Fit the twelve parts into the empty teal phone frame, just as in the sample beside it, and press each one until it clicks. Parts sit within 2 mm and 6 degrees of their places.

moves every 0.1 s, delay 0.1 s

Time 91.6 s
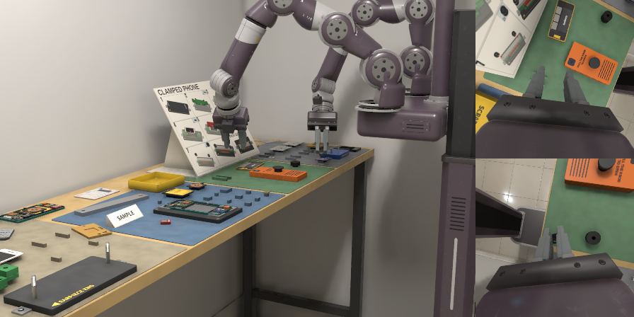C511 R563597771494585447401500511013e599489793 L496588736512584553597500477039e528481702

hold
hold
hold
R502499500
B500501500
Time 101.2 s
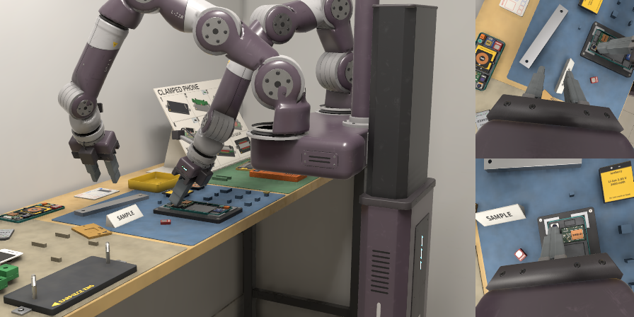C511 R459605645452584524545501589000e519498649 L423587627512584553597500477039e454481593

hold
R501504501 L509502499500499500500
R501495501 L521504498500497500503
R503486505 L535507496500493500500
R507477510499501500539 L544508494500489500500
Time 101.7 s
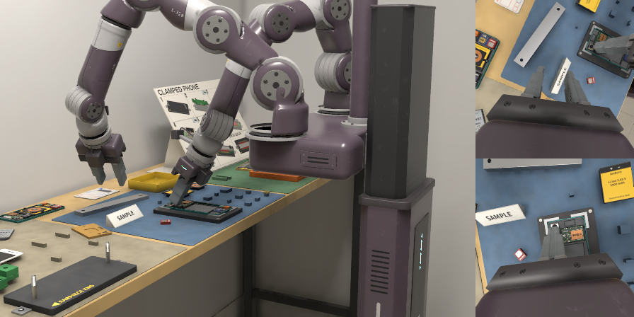C511 R459603645453585524545500589000e520495649 L430590626510584554598500482042e457479593

R514470521500503500500 L550511494500486500500
R519467531500505500500 L550515494500485500500
R521467538500507500500 L545522493500486500500
R522470540500508500500 L538526494499487500500
R522471540501508500500e520471520 L525526496499491500500
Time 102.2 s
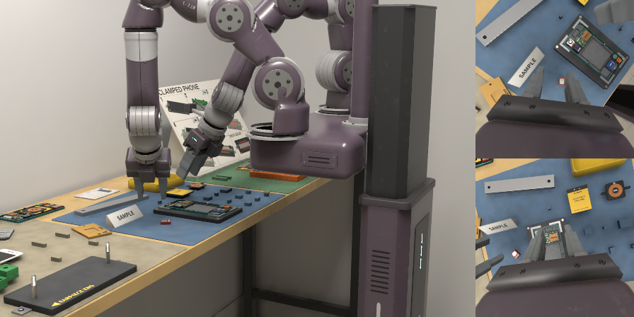C511 R467589659454585526552501586039e527483657 L452598623497584555600500504042e459478591

R523472541501508499500e515469518 L513522498499495500500e495514501
R524473542501509499500 L505513499
R524474542501509500500
R525474543501509500500
R526474544501509500500
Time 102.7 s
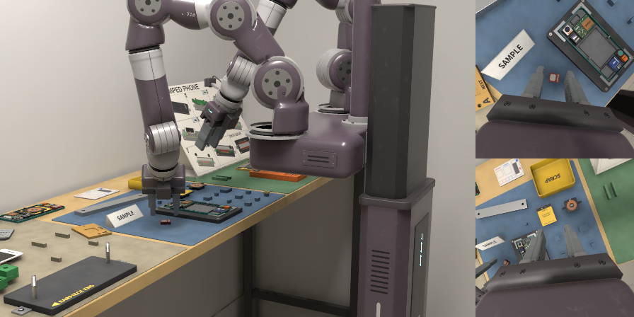C511 R478575680458585533563501578039e538469667 L457605622494584554599500511042e457487591

R525475544501509499500 L500499500
R525476544501509499500
R525477544500509500500
R525477544501508500500
R525479544501507499500
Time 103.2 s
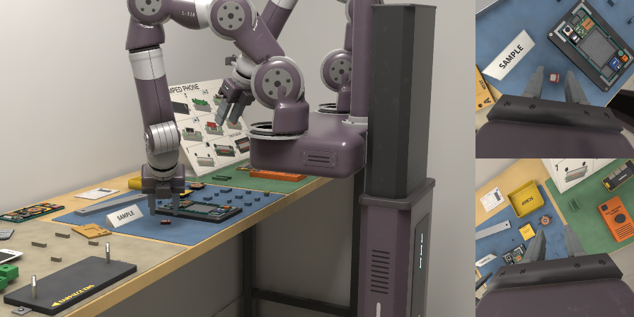C511 R490562703463585538574502567039e550458675 L457605622494584553599500511042e457487591

R524481541501506499500
R520485533501505500500
R514490523501503500500
R508495512
hold
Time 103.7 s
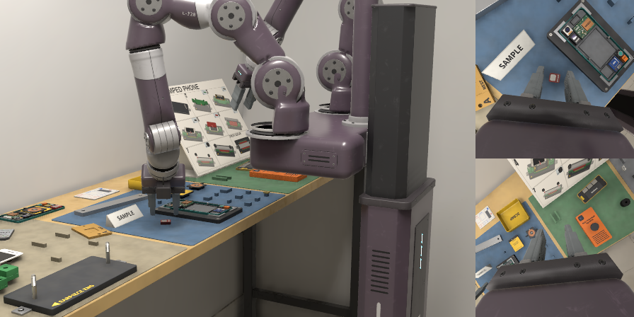C511 R499555720467585541579501562039e557452676 L457605622494584553599500511042e457487591

hold
hold
L502504501
L502508502500499500500
L502510502
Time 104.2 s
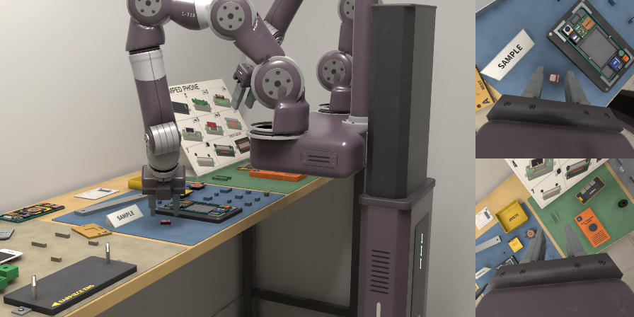C511 R499555720467585541579501561039e557452676 L458606623494584553599500511042e457487591

L502509502500500500492
L502508501500500500500
L501506500
L500503500
hold
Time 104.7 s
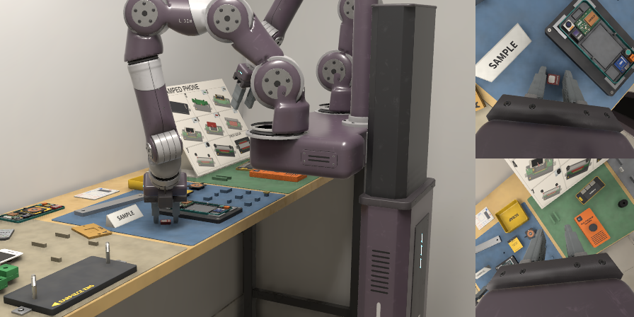C511 R499555720467585541579501561039e557452676 L458610623494584554599500512034e455492592

hold
L500499500
L500497500
L500496500
R501499500
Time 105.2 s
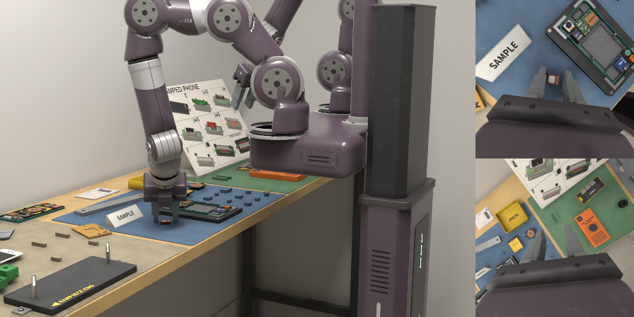C511 R499555720467585542579500561039e557452676 L458610624494584553599500512034e455492592

hold
L501499500500500500486
hold
hold
hold
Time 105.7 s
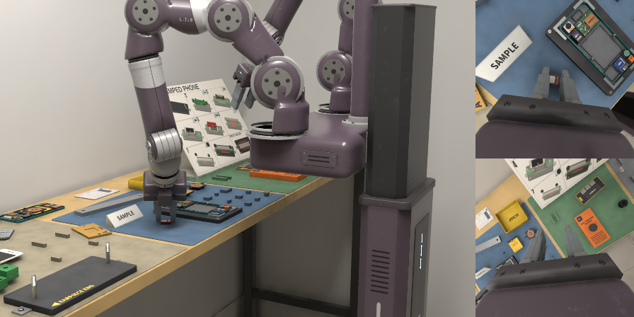C511 R499555720467585541579501561039e557452676 L458610624494584553599500512023e456491592

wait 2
L503491500500502500500
L507481502500504500500
L518474506500511500500
L530472511500519500500
L541479515500525500500
L547489517500527499500
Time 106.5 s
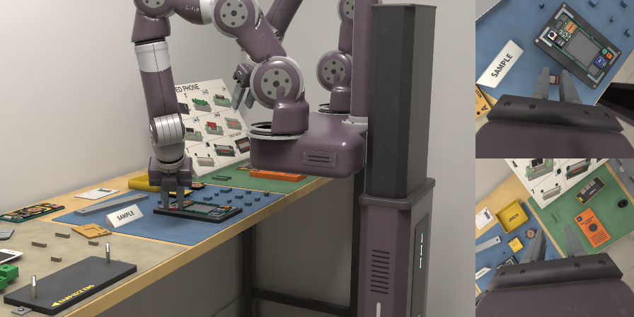C511 R499555720467585542579500561039e557452676 L464600626501585553600500497023e461482595

L548501517501527499500
L543510515501524499500
L531516510501516499500
L517516506500509500500
L507510502
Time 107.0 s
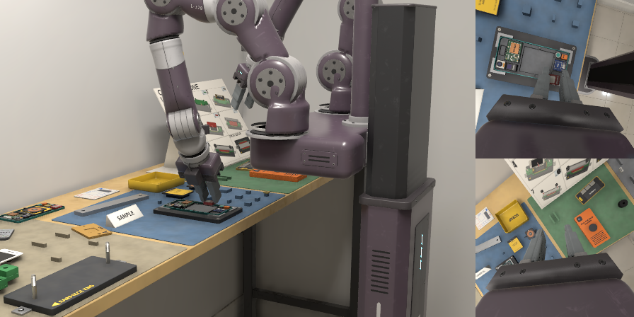C511 R499555720467585542579501561039e557452676 L485601634523584548590500457023e463483607

hold
hold
hold
L501501500500501500500
L501502500
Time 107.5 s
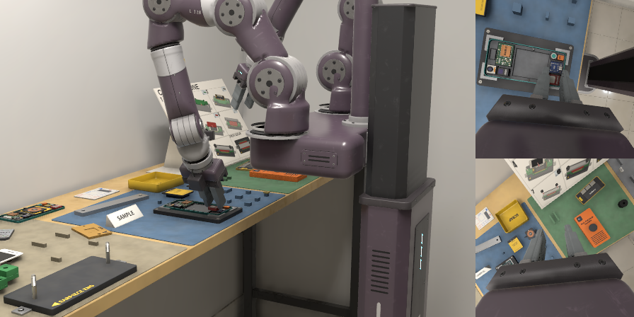C511 R499555720467585541579501561039e557452676 L487604634525584548589500454023e463486609

L500502500
L500502499
L501503499
L501503500
L501502500
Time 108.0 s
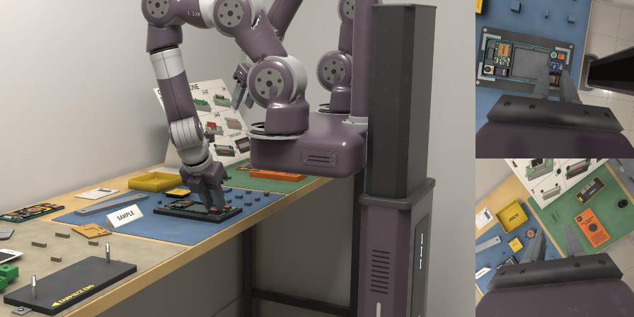C511 R499555720467585541579501561039e557452676 L487606634525584547589500454023e462488609

hold
hold
hold
L500499500500500500510
L500499500500500500504
L501497499
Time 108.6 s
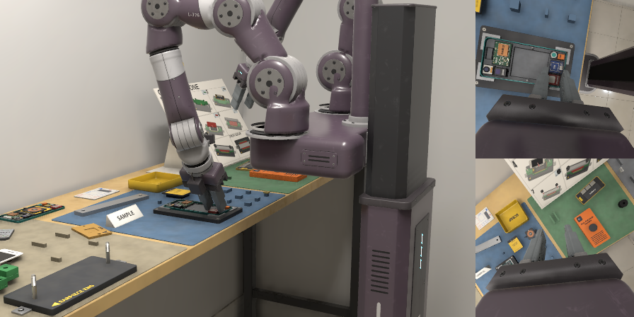C511 R499555720467585541579501561039e557452676 L487606634525584547589500454033e462488610

L501493499
L501491500
L501494501
L501497501
hold
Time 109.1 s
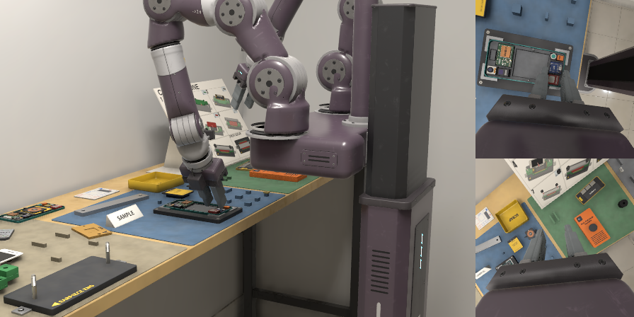C511 R499555720467585541579501561039e557452676 L487604634525584547589500454027e463486609

hold
L501500500501500500473
hold
L501500500500500500500
hold
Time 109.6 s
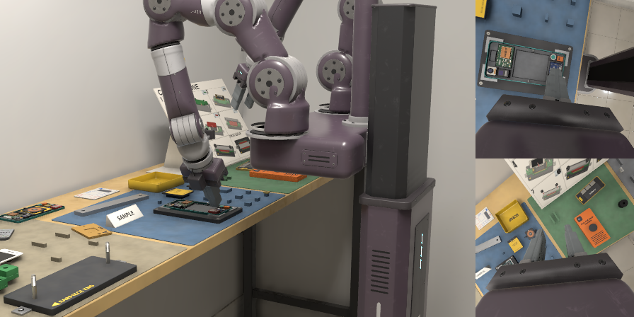C511 R499555720467585541579501561039e557452676 L487604634525584548589500454000e463486609

hold
L500503499
L500507499
L500509500
L501508500
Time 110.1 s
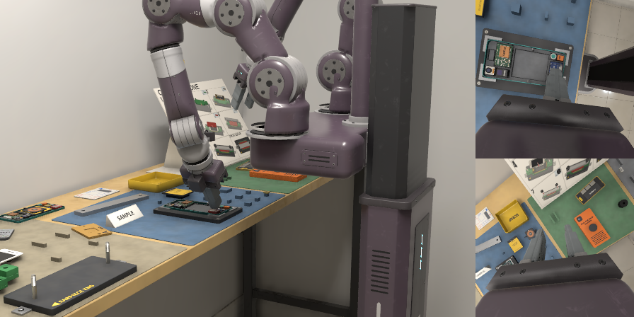C511 R499555720467585541579501561039e557452676 L487605634525584548589500453000e462488609

L501509500
L501512500
hold
hold
L501512500
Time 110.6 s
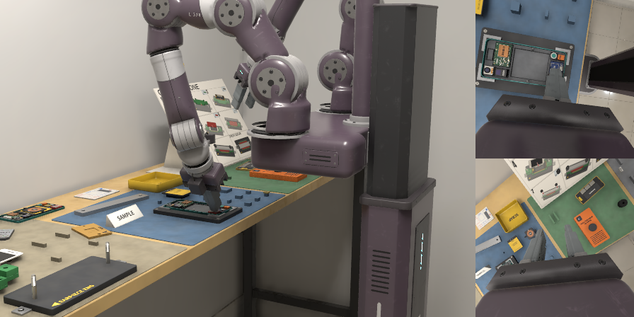C511 R500555720467585541579501561039e557452677 L487606634525584549589501454000e462489609

hold
L501511500
L501503500
L501495501
L499487504
L495480510500500500540
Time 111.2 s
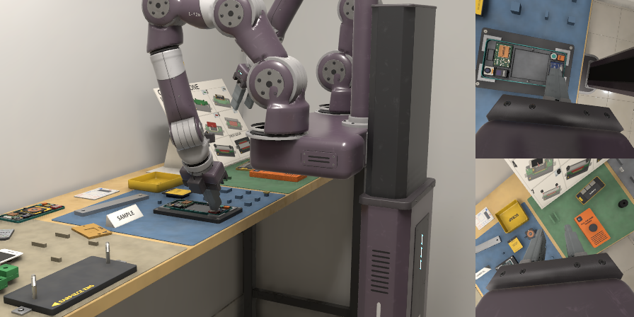C511 R499555720467585541579500561039e557452676 L487605635525584548589500454000e463488609

L489479523500500500540
L483482536500500500540
L479487543500500500540
L477491545501500500534
L477494546
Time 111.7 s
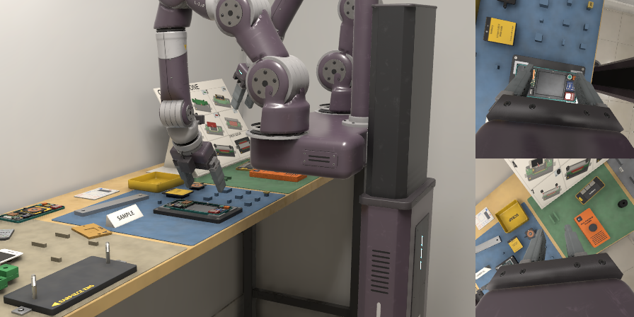C511 R499555720467585542579501561039e557452676 L479597650525585547589500454086e469478618

L477497546
L476500546501500500500
L476503546
L477507544
L479511540
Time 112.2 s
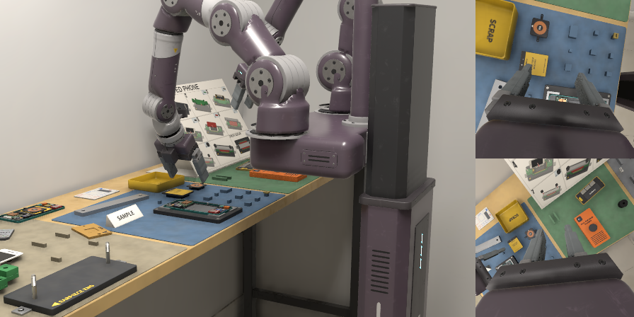C511 R499555720467585542579501561039e557452676 L466597674525584548588499453086e470482630

L484514529
L490514517
L496509506
hold
hold
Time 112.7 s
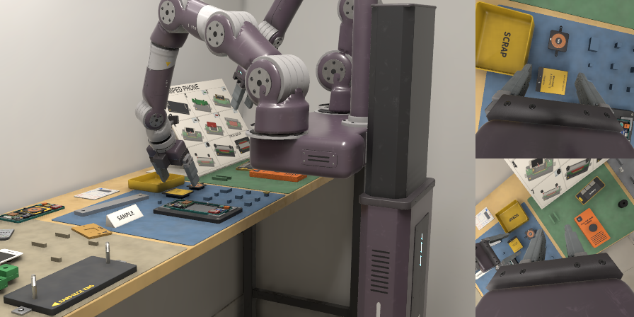C511 R499555720467585541579501561039e557452676 L460603686525584548589500454086e467491637

hold
L500500499
hold
L500500499
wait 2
L499507498
L498514497500500500492
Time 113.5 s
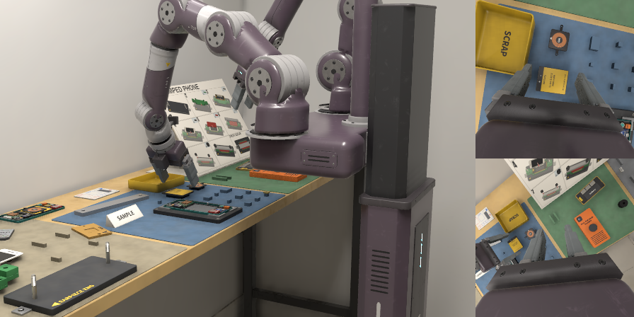C511 R499555720467585541579501561039e557452676 L460603685525584548589500454086e467491637

L499513497
L500508499
hold
hold
hold
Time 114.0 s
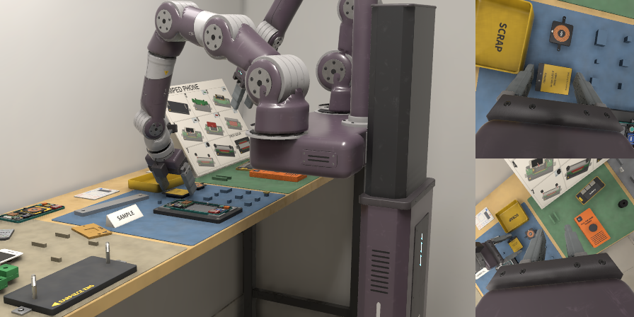C511 R499555720467585541579501561039e557452676 L459608685525584548589500454078e465496637

hold
hold
hold
hold
L501499499
hold
hold
L501499499500500500486
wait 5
L502489497
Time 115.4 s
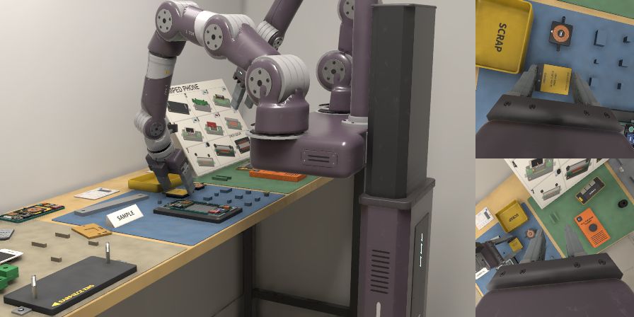C511 R499555720467585541579501561039e557452676 L459608685525584548589500454067e465496637

L504480492
L510474480
L516474467
L519479457
L521488453
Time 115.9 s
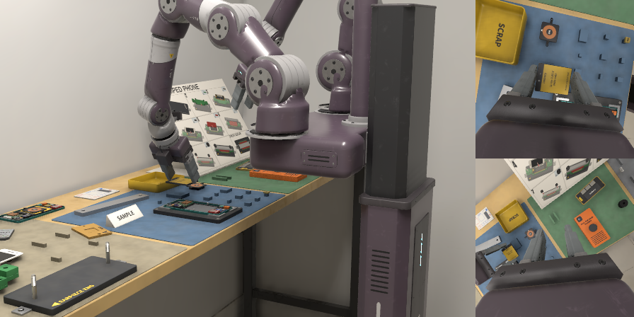C511 R499555720467585541579501561039e557452676 L464598675524584548589501454067e468485632

L523496451
L523503451e494494478
L522510453e489503480
L520516458499500500500e485511483
L515519470
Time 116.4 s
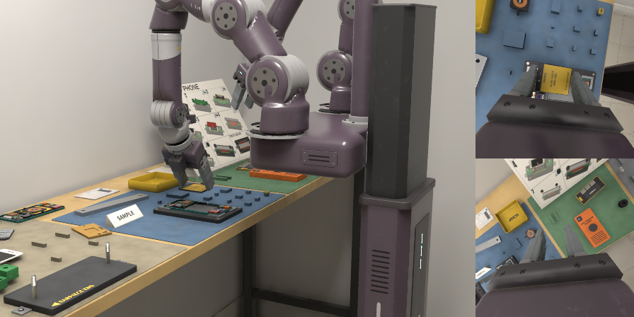C511 R499555720467585541579501561039e557452677 L475598651525584549589500454067e467480620

L509519483
L503512493
L501504497
hold
hold
L501500500
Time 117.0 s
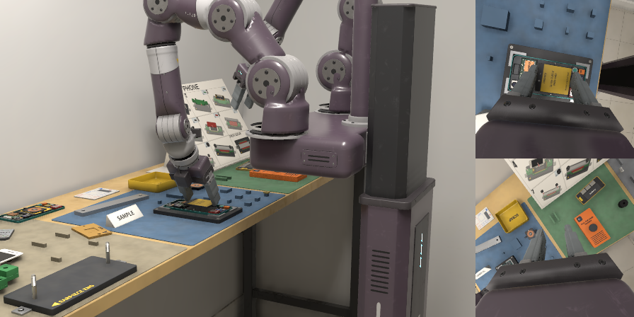C511 R499555720467585541579501561039e557452676 L478604645525584548589500454067e462486617

L500501500
L500502500
L500502500
L501503500
L501503500
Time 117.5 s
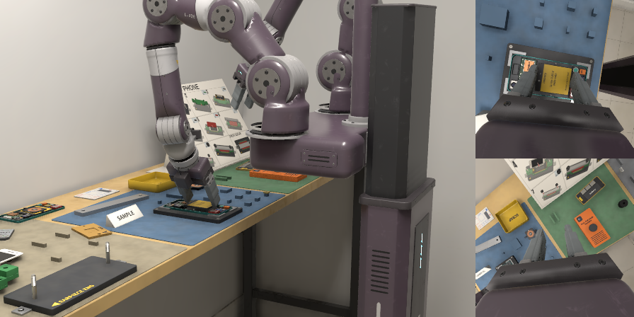C511 R499555720467585541579501561039e557452676 L478606645525584548589500454067e462487617

hold
hold
hold
L501500499500500500503
hold
L501497499
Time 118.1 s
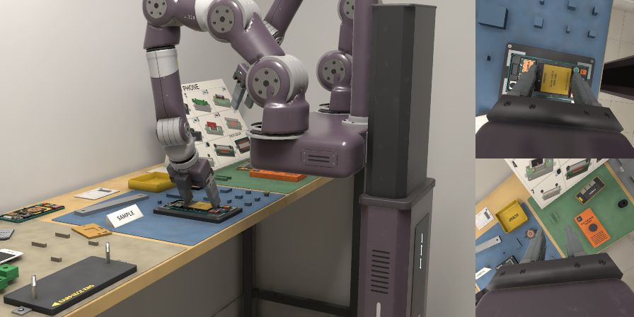C511 R499555720467585541579501561039e557452676 L478607645525584548589500454070e461488617

L501492499
L501490500
hold
L501497501
L501499500
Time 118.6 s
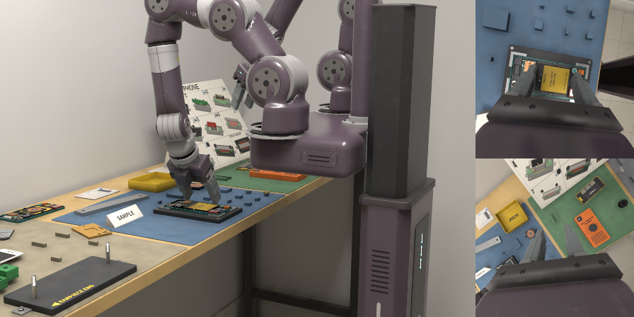C511 R499555720467585541579501561039e557452677 L478604645525584548589500454070e463485617

L501499500500500500460
L501500499500500500460
L501499499500500500460
L501499499500500500470
L500499500
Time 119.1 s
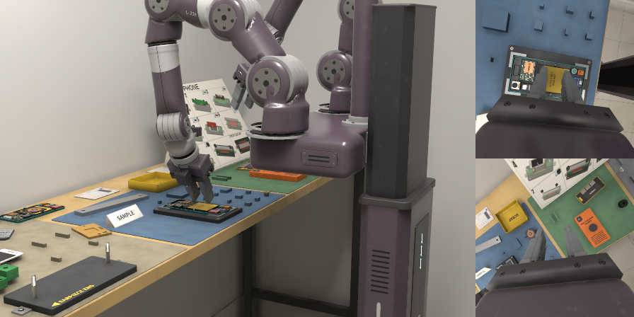C511 R499555720467585541579501561039e557452677 L478604645525584548589500454019e463485617

hold
L501502500
L501507499
L501510499
L500509500
